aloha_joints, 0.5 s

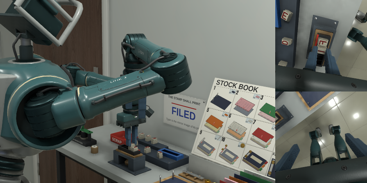R joints 108 17 -84 106 -70 96 -89, 352 -5 304, 0 0 -100, 0 -100 0, 110. L joints 77 55 -86 110 -99 86 -14, 426 238 105, 0 0 -100, -93 -36 0, 18. Torso joints 403. Base. Camera -81 -1192 651, 34 91 -22, 94 -35 1
[1.348, 0.962, -1.506, 1.926, -1.736, 1.506, -0.240, 0.16, 1.884, 0.302, -1.459, 1.847, -1.225, 1.680, -1.560, 1.00, 0.403, 0.000, 0.000, 0.000]

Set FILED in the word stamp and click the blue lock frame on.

[1.330, 0.959, -1.514, 1.916, -1.754, 1.488, -0.244, 0.10, 1.884, 0.302, -1.460, 1.846, -1.225, 1.680, -1.561, 1.00, 0.403, 0.000, 0.000, 0.000]
